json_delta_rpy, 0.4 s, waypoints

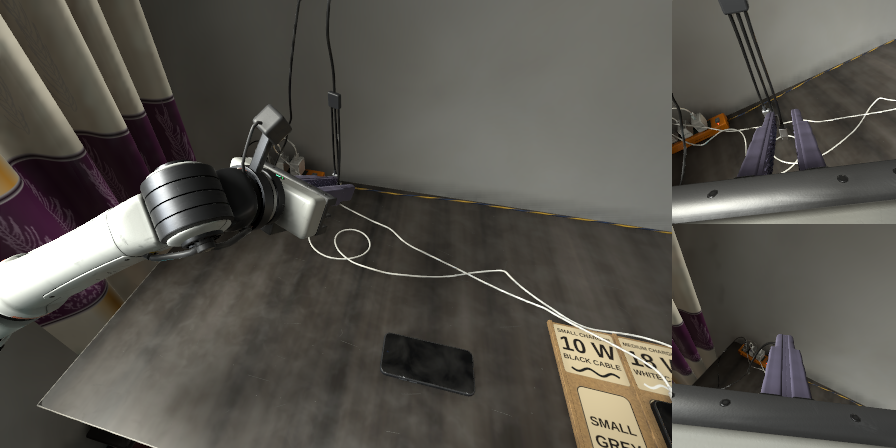R 555 33 557, 85 18 -50, 21 -98 1, 0. L 542 37 221, 76 -45 -48, -53 -85 -4, 22. Base. Head 5 44. Camera 152 7 521, 72 6 -69, 9 -100 0

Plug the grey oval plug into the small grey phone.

{"right": {"position": {"x": -0.2, "y": 0.2, "z": -0.3}}, "left": {"position": {"x": 16.2, "y": -9.8, "z": -10.5}}, "base": {"forward": 0.0, "left": -0.1, "turn_left": 0.0}, "head": {"pan": 0.0, "tilt": -1.1}}
